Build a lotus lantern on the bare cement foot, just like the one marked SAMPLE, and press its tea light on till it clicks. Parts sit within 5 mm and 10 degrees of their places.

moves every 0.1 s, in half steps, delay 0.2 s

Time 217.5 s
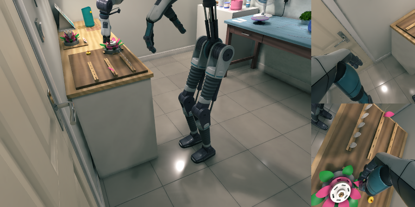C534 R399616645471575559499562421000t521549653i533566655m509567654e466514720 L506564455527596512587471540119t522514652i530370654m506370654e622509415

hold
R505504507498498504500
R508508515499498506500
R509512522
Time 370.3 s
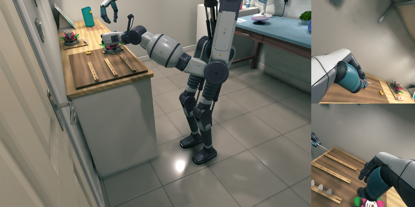C534 R416581638507598484409500459021t521535653i534576655m509577655e515524741 L421591561459531586590498544000t522453653i525435655m509444579e565620487

R501500498t500505500i500501500 Lt504489497i501507498
R503500495496502498500m500501500
R503500490491504496500t500502499i500499500m500499499
R503500486486508493500t500504499i499497499m500497499
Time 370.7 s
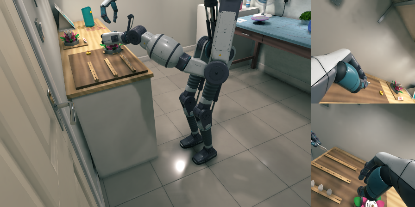C534 R416581638508598483409500459017t521538653i534576655m509576655e515524741 L421591561459531586590498544000t522453653i525435655m509444579e565620487

R503500481480512490500t500501500i500501500m500501500
R503498479477514489500i500501501
R503496475471518486500i500502501m500502501
R502494472466520483500e507492504
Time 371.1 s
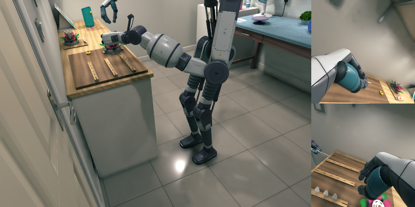C534 R417581633512595470406502466015t521540653i534576655m509576654e516524741 L421591561459531586590498544000t522452653i525435655m509444579e565620487

R502490470461524479500e504490502
R499486470459528475500e504490502
R494482471455532474500e507490504
R491476473450534471500e509488504
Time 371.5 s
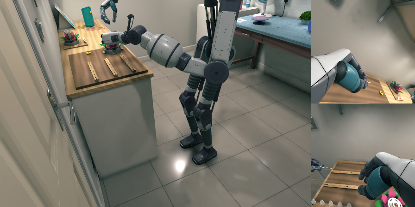C534 R417578626518581444402509481016t521540653i533576655m509576655e517523741 L421591561459531586590498544000t522452653i525435655m509444579e565620487

R486472478445538466500e508494502
R478464485441542462500e508494502
R473464491439544457500e507488504
R468454498435546455500e509486504
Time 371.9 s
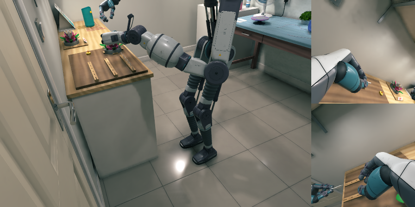C534 R414571620514549414404529501016t521540653i533576655m509576655e518521741 L421592561459531586590498544000t522452653i525435655m509444579e565620487

R466454506434548452500e510490503
R467452513433546450500e510488503
R469450518433544450500
R470448521435542450500
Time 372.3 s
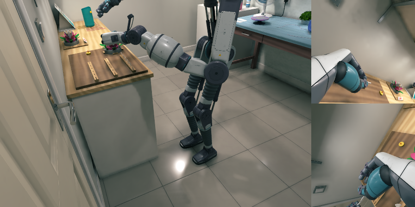C534 R406559620491503400423563509016t521540653i533576655m509576655e519518742 L421592561459531586590498544000t522452653i525435655m509444579e565620487

R473452523435538450500
R478454523435534450500
R481458524436532449500
R486464524437532447500
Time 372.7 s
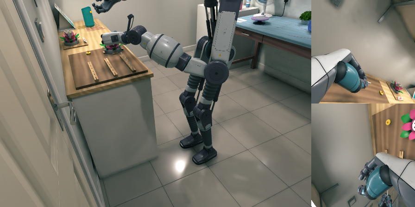C534 R399547626459467415451587491016t521540653i533576655m509576655e522517743 L421591561459531586590498544000t522452653i525435655m509444579e565620487

R489474528437532447500
R491482527437530447500
R492490530438530445500e514494503
R495500529438530445500e513494502
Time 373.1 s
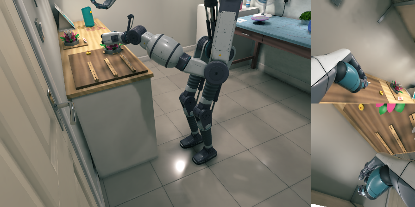C534 R395541633427458447480588457016t521540653i533576655m509576655e525513743 L421591561459531586590498544000t522452653i525435655m509444579e565620487

R498510530436532440500e513490502
R500522527436534440500e506488501
R501528525436534440500e502488501
R502540523437536438500e496488500
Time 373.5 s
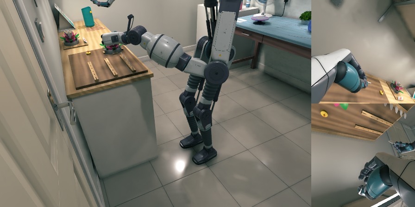C534 R394544640404477482499565424016t521540653i533576655m509576655e527511744 L421591561459531586590498544000t522452653i525435655m509444579e565620487

R503546521438536436500e492490498
R506554519440538435500e487488498
R508552515440540437500e484486497
R511552510441542438500e479488497
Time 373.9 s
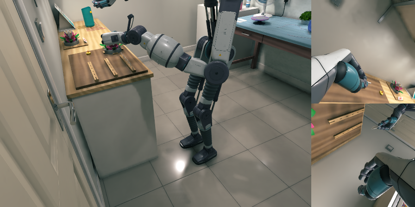C534 R394555646403521510496525403016t521540653i533576655m509576655e526509743 L421592561459531586590498544000t522452653i525435655m509444579e565620487

R515554505445542440500e478488496
R517548502449542441500e478492496
R520544496451542445500e476492495
R521538493454540448500e479492497
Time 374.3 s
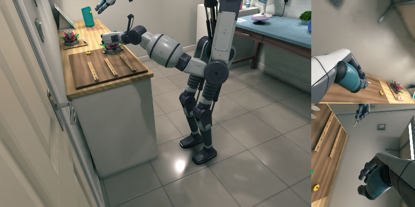C534 R398568648427566519469493405016t521540653i533576655m509576655e522507743 L421591561459531586590498544000t522452653i525435655m509444579e565620487

R525534490459540451500e481492497
R526528488463538453500e480496495
R525524485466536456500e482494496
R523518485468532460500
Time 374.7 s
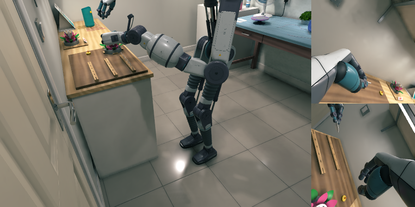C534 R405576646461591511439483423016t521540653i533576655m509576655e517506742 L421591561459531586590498544000t522452653i525435655m509444579e565620487

R523514485474530463500
R520512486478528467500
R518510486481524471500
R515508487484522474500
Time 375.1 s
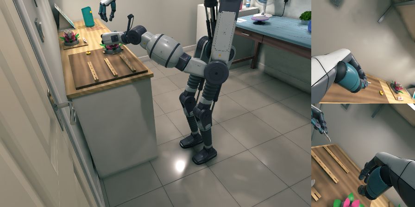C534 R411580642488599497419488442016t521540653i533576655m509576655e515505741 L421591561459531586590498544000t522452653i525435655m509444579e565620487

R514506489486518478500
R511504492489514481500
R508502493491512487500e496490500
R507502495494508490500e495494497
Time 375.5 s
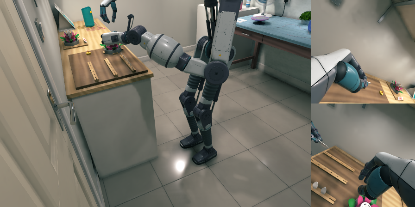C534 R415581639503599488411497454016t521540653i533576655m509576655e513505741 L421591561459531586590498544000t522452653i525435655m509444579e565620487

R504500495496504494500e496498498
hold
hold
R499500502
